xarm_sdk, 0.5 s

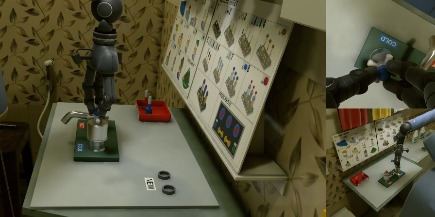R 552 -89 143, -3 2 -100, -64 77 3, 9, tips 0 -15 174, 15 17 177, -15 15 176. Camera 816 -1072 510, -9 94 -33, 99 13 10
arm.set_servo_cartesian([551.6, -89.2, 143.5, 178.1, -0.4, -140.3])
arm.set_gripper_position(48)
arm.move_thumb(0.0, -15.3, 173.7)
arm.move_index(15.2, 16.9, 176.8)
arm.move_middle(-15.2, 14.6, 176.0)

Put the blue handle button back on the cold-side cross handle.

arm.set_servo_cartesian([552.0, -90.1, 142.2, 178.4, -0.3, -140.3])
arm.set_gripper_position(151)
arm.move_thumb(0.0, -25.1, 175.8)
arm.move_index(15.2, 26.2, 177.9)
arm.move_middle(-15.2, 26.5, 178.0)
